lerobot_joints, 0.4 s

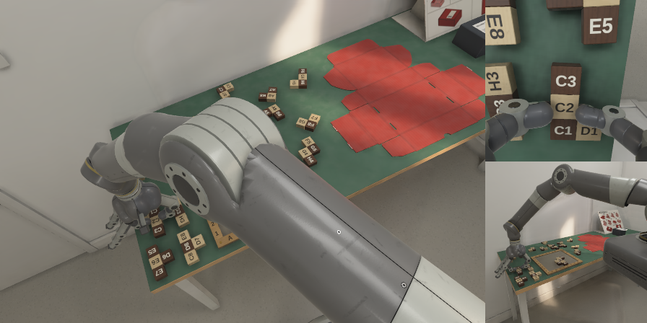R joints -32 69 14 64 -31 56 -64, 598 442 17, 0 3 -100, -12 99 3, 21, tips 0 -25 159, 30 121 161, 0 20 161, -30 120 161. Torso joints 818. Base. Camera 199 199 775, 56 -4 -83, -25 -96 -12
{"j1.pos": -31.5, "j2.pos": 69.3, "j3.pos": 13.8, "j4.pos": 63.7, "j5.pos": -30.7, "j6.pos": 55.7, "j7.pos": -64.4, "grip.pos": 14, "thumb_x.pos": 0.0, "thumb_y.pos": -25.1, "thumb_z.pos": 158.9, "index_x.pos": 30.3, "index_y.pos": 120.7, "index_z.pos": 160.6, "middle_x.pos": 0.0, "middle_y.pos": 19.6, "middle_z.pos": 160.9, "ring_x.pos": -30.3, "ring_y.pos": 119.9, "ring_z.pos": 161.2, "t1.pos": 817.7, "forward.pos": 0.0, "left.pos": 0.0, "turn_left.pos": 0.0}

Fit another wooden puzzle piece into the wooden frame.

{"j1.pos": -31.4, "j2.pos": 68.4, "j3.pos": 13.9, "j4.pos": 64.3, "j5.pos": -30.7, "j6.pos": 56.1, "j7.pos": -64.6, "grip.pos": 4, "thumb_x.pos": 0.0, "thumb_y.pos": -18.6, "thumb_z.pos": 154.3, "index_x.pos": 30.3, "index_y.pos": 112.8, "index_z.pos": 166.8, "middle_x.pos": 0.0, "middle_y.pos": 7.7, "middle_z.pos": 154.4, "ring_x.pos": -30.3, "ring_y.pos": 113.3, "ring_z.pos": 166.5, "t1.pos": 817.7, "forward.pos": 0.0, "left.pos": 0.0, "turn_left.pos": 0.0}
